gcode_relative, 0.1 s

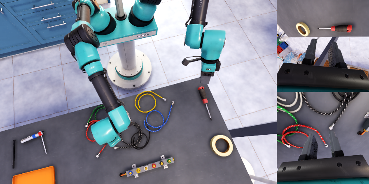R 836 -206 963, 8 2 -100, 89 45 8, 30. L 688 284 1071, 49 -4 -87, -76 48 -44, 30. Camera 906 -84 1769, -32 6 -95, 25 97 -2

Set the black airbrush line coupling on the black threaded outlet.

T1 G91 G1 X11.2 Y2.1 Z-7.7 A-6.2 B-1.5 C-0.9 S30.5
T2 G91 G1 X-10.1 Y21.2 Z-2.1 A4.2 B0.0 C-2.9 S30.3
